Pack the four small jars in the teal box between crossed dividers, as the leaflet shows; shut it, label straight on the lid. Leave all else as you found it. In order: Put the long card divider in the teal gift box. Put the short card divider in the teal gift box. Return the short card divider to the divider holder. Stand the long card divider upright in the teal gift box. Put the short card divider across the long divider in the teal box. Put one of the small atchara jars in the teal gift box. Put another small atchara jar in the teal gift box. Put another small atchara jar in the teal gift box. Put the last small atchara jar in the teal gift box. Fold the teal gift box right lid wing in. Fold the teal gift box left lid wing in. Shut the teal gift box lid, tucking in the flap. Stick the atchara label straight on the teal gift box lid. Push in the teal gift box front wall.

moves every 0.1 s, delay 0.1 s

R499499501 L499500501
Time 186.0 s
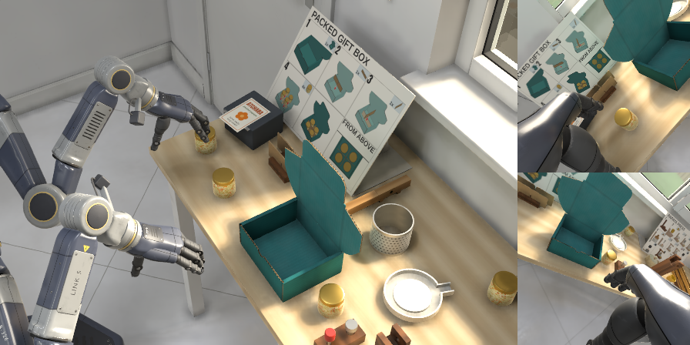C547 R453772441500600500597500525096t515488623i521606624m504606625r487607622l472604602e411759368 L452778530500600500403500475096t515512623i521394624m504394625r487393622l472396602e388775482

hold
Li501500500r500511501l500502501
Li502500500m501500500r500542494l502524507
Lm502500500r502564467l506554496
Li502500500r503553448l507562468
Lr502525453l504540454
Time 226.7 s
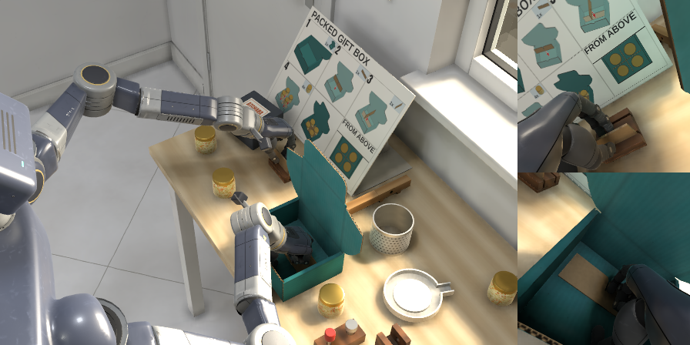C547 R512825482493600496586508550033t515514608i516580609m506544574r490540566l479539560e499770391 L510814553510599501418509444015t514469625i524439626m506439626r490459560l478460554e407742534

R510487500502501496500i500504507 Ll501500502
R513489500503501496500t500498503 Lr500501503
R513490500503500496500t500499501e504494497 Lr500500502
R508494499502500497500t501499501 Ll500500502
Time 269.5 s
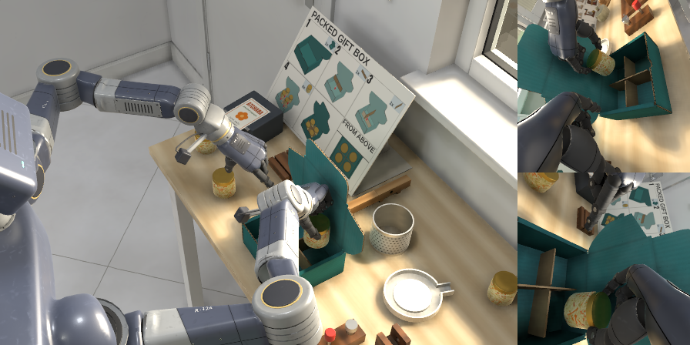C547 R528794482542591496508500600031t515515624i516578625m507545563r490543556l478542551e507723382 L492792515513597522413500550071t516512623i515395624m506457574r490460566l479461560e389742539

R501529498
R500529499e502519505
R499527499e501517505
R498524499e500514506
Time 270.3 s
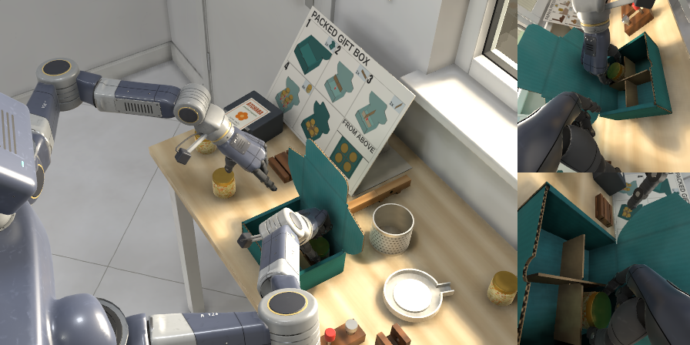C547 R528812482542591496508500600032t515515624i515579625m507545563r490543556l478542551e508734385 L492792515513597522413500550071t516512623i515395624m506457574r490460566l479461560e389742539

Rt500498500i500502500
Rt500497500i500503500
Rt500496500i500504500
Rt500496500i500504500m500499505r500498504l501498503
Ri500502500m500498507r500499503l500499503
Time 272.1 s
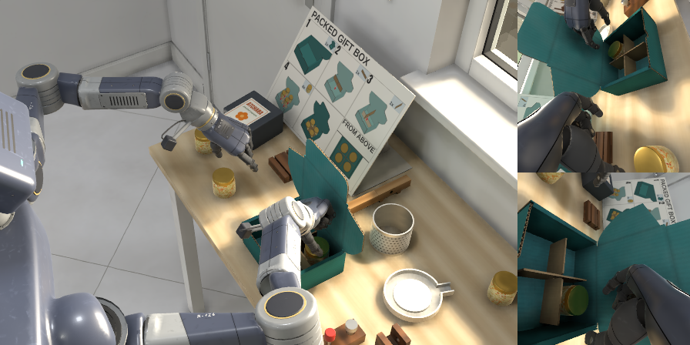C547 R529796475542591497508500600040t515509624i515584625m507543574r490540566l479539559e508724379 L482794532515595527412500548055t515502624i515406625m506457574r490460566l479461560e377745539

R509489450500503500500t500492500i500508500e494487456 L477505542503498498500t500498500i500503500m499500500r500500501l501500500e477509496
R512490450500506500500 L477504542504498499500t500494500i500506500m500500499r500500499l500500499e479509495
R514490456500511500500e493502463 L476505542504498499500t500495500i500505500m500500497r500500497l501500497e483509495
R517491466500515500500e496508475 L476505542503498498500t500501500i500496500m500500501r500500501l500500501e485508495
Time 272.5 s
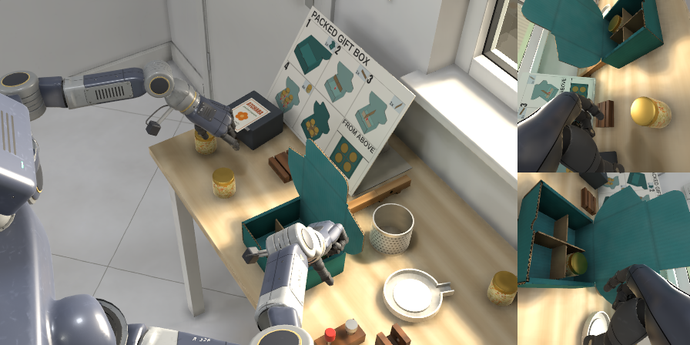C547 R535790452542590493517499598050t515502624i515591625m507543574r490540566l479539559e505718355 L471797554517593533411500545046t515496625i515414626m506457573r490460564l479461558e364750536

R518494474500518500500 L476505543503498498500e487509495
R519494479500519500500 L476505543504498499500r500500502l500500502e490509495
R518494481499518500500e500501499 L481504532503498499500r500500501e494506497
R518494481499518500500e502510500 L491501514
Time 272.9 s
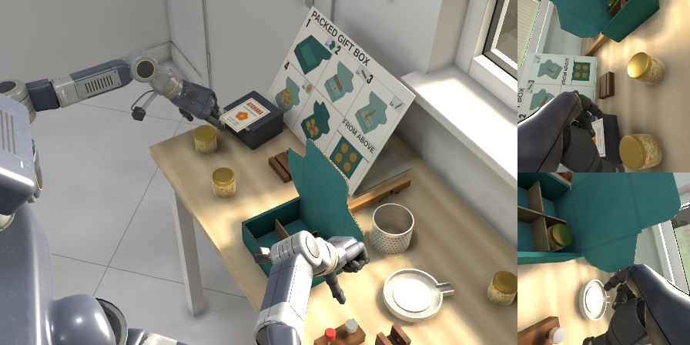C547 R542788443539591484540499591051t515501624i515592625m507543574r490540566l479539559e504719352 L462799570518591537409500542051t515498625i515408626m506457574r490460566l479461560e360753534

R518495481500518500500e502511499 L498499502501500500500
R521495481500519500500e502504503
R527495483500519500500e503501509
R535494486500518499500e504500513
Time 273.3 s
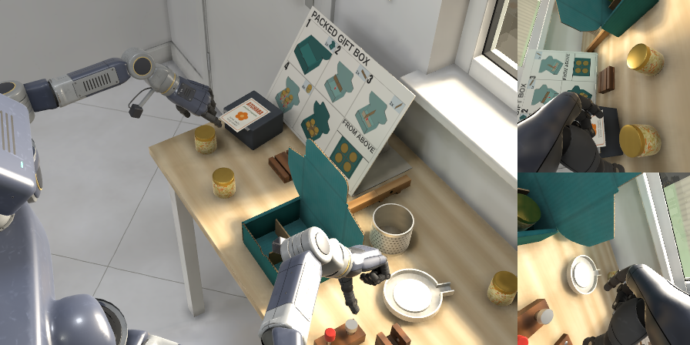C547 R553786434531591472567500574051t515501624i515592625m507543574r490540566l479539559e505722352 L461799572518591538409500542051t515498625i515408626m506457575r490460566l479461559e359753534

R541495491500513499500e505503516
R547497498500508500500e507508522
R550498505e508511527
R551498508e507512530
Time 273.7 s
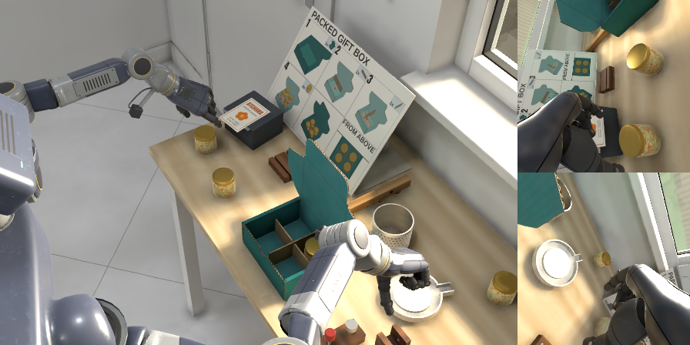C547 R570785432527591468577500564051t515501624i515592625m507543574r490540566l479539559e506723358 L461799572518591538409500542051t515498625i515408626m506457575r490460566l479461559e359753534

R550498509500500499500 L499500499
R549498509
R539498507
R519499503
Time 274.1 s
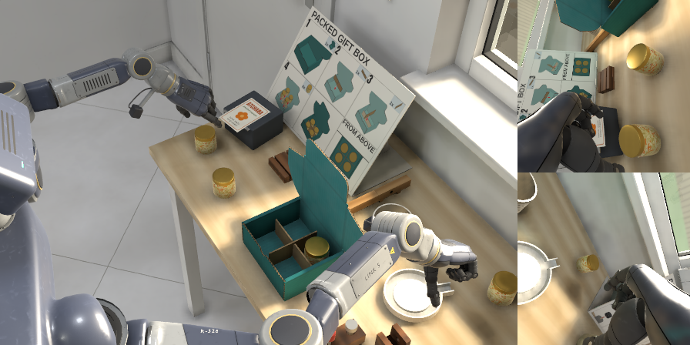C547 R592784436526591467577501563051t515501624i515592625m507543574r490540566l479539559e509729373 L461799572518591538409500542051t515498625i515408626m506457575r490460566l479461559e359753534

hold
hold
hold
L500515502t500498500i500504500
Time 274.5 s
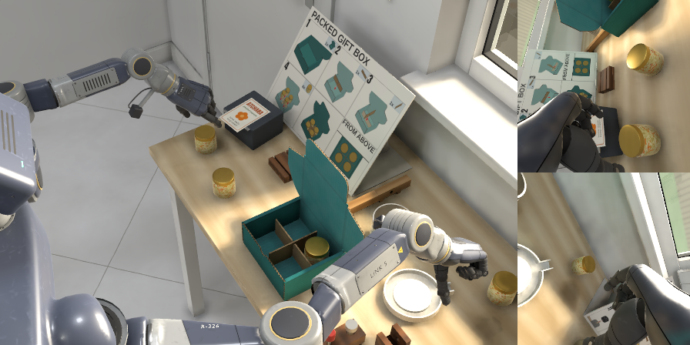C547 R594784436527591467577500564051t515501624i515592625m507543574r490540566l479539559e509731377 L460799572518591538409500542051t515498625i515408626m506457575r490460566l479461559e359753534

L500530505
L500532503t500498500i500504500
L499525500t500498500i500503500e504512497
L499513498t500498500
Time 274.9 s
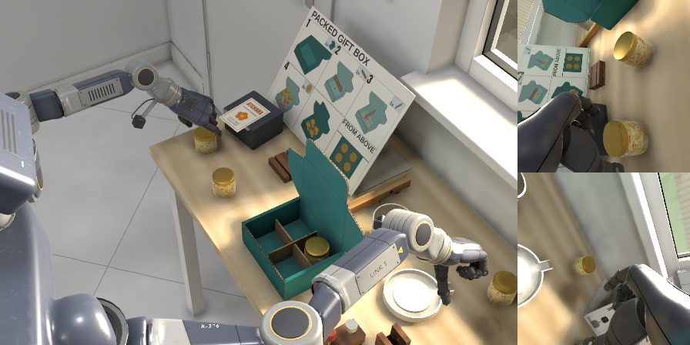C547 R594784437527591467577500564051t515501624i515592625m507543574r490540566l479539559e509731377 L461811574518591538409500542048t515496625i515412626m506457575r490460566l479461559e360759533

L499503498
Lt500498500
Lt500498500i500504500
hold
Lt500498500i500504500
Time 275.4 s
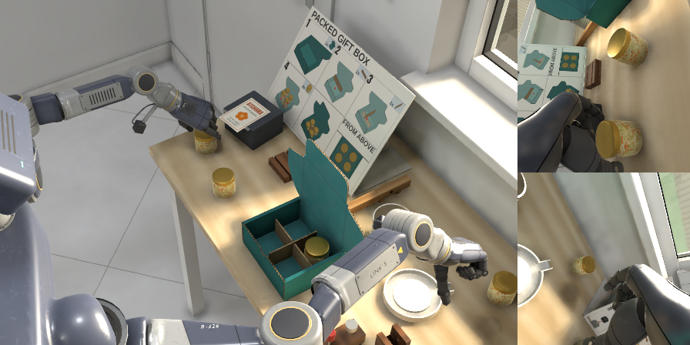C547 R594784437527591467577500564051t515501624i515592625m507543574r490540566l479539559e509731377 L460813573518591538409500542044t515494625i515414626m506457575r490460566l479461559e360761532

Lt500498500i500504500
Lt500498500i500505500
Lt500498500
Lt500498500i500500499
Lt500497500i500499500
hold
Lt500497499
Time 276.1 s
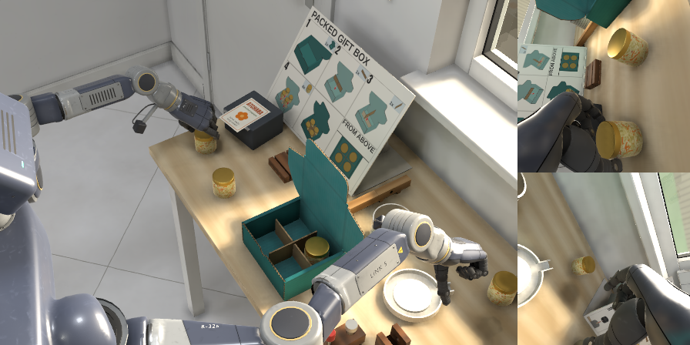C547 R594784437527591467577500564051t515501624i515592625m507543574r490540566l479539559e509731377 L460813573518591538409500542037t515489625i515419625m506457575r490460566l479461559e360761532

Lt500497500
Lt500496500
Lt500496500
Lt500501500
Lt501494499i501507499m500500499r500500499
Lt501488498i501514498m500500497r500500497l500500498
Lt501482497i501518497l501500497
Li501516498m500500497r500500497
Lt501482497i502518497m501500497r500500497l501499497
Lm501500497
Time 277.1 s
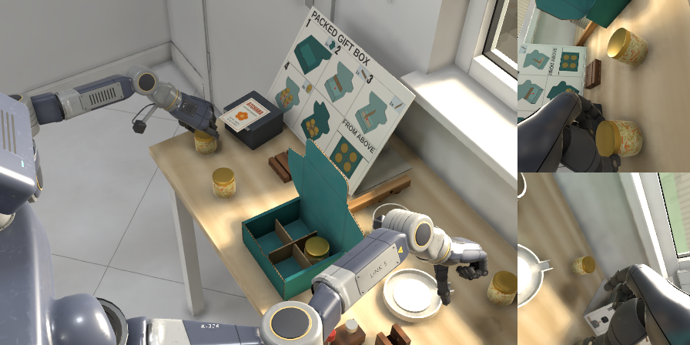C547 R594784437527591467577500564051t515501624i515592625m507543574r490540566l479539559e509731377 L460813573518591538409500542031t515485624i515421625m506457571r491460562l479461556e360761532

Lm500500497r500500497l500500498
L499496499m500500497r500500497l500500498
L499478499
L500459499m500500497r499499497l500499498
